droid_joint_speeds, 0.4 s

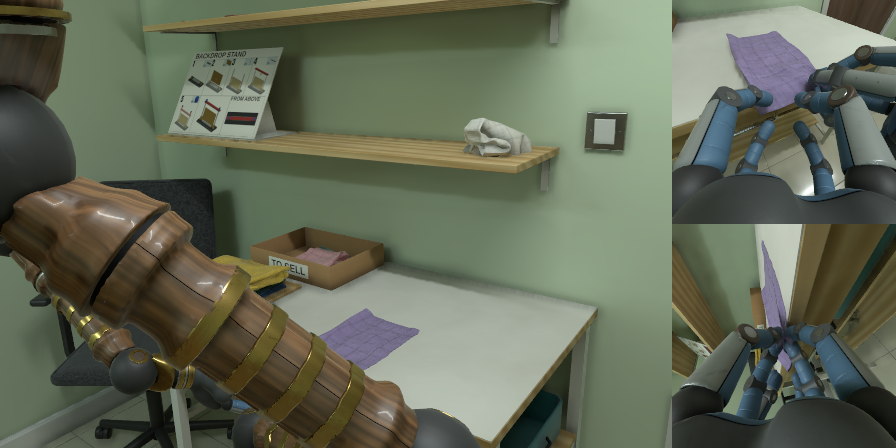R joints 59 53 -135 107 -51 -53 -28, 666 -80 9, 92 31 -24, -39 61 -69, 3, tips 0 -11 178, 13 2 178, 0 11 178, -10 -1 178. L joints 44 62 -138 110 -43 -60 -114, 632 9 3, 85 -43 -32, -12 -73 67, 49, tips 0 34 179, 35 0 179, 0 -35 179, -35 0 179. Torso joints 332. Base. Camera -99 -731 617, 76 59 -28, 61 -79 -4

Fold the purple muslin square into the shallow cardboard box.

[0.00, 0.00, 0.00, 0.00, 0.00, 0.00, 0.00, 1.00, 0.000, 0.000, 0.000, 0.000, 0.000, 0.000, 0.000, 0.000, 0.000, 0.000, 0.000, 0.000, 0.01, 0.03, -0.02, -0.04, -0.09, 0.10, 0.08, 0.75, 0.000, 0.000, 0.000, -0.003, 0.000, 0.000, 0.000, 0.003, 0.000, 0.000, 0.000, 0.000, 0.000, 0.000, 0.000, 0.000]
